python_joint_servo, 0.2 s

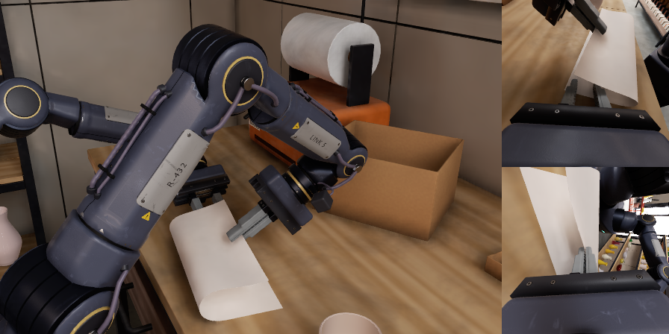R joints 16 32 -19 84 14 106 -67, 355 -319 939, -48 66 -58, -34 47 82, 2. L joints -26 76 10 47 31 79 73, 449 -244 896, -56 -63 -53, -75 66 0, 30. Torso joints 444. Camera -334 -585 1383, 87 30 -40, 33 -94 0
right.servo_j([0.286, 0.557, -0.329, 1.462, 0.240, 1.843, -1.177])
right.gripper.move(0.002)
left.servo_j([-0.448, 1.324, 0.177, 0.826, 0.535, 1.379, 1.275])
left.gripper.move(0.030)
torso.move(0.444)

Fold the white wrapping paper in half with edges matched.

right.servo_j([0.313, 0.602, -0.329, 1.430, 0.237, 1.833, -1.203])
right.gripper.move(0.000)
left.servo_j([-0.448, 1.326, 0.174, 0.827, 0.531, 1.380, 1.276])
